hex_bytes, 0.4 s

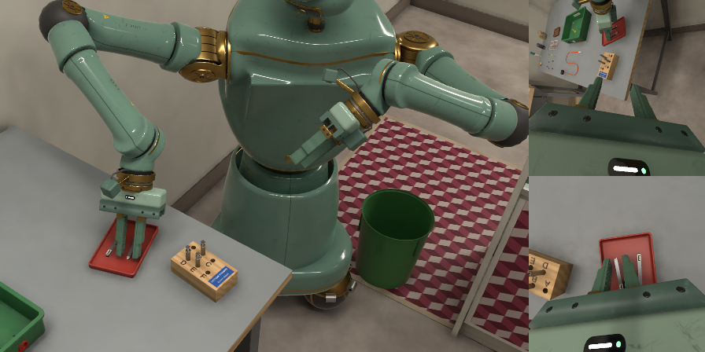R -195 915 808, -8 86 -50, -99 0 15, 20. L 117 743 891, -71 65 -26, 37 66 65, 50. Camera 934, 4 66 75, 100 -6 0

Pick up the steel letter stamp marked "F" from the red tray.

7FA7FB805800800800FFE8008008018008008008AA
